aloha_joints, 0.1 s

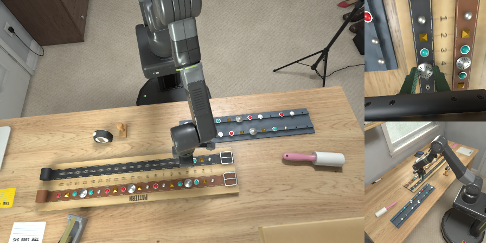R joints -5 54 78 0 48 -79, 616 -21 67, 0 0 -100, 99 -12 0, 30. Torso joints 450. Base. Camera 870 -47 928, -43 5 -90, 21 98 -5
[-0.079, 0.948, 1.365, 0.002, 0.830, -1.374, 0.28, 0.450, 0.000, 0.000, 0.000]

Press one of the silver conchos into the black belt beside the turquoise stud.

[-0.075, 0.957, 1.364, -0.003, 0.820, -1.374, 0.00, 0.450, 0.000, 0.000, 0.000]
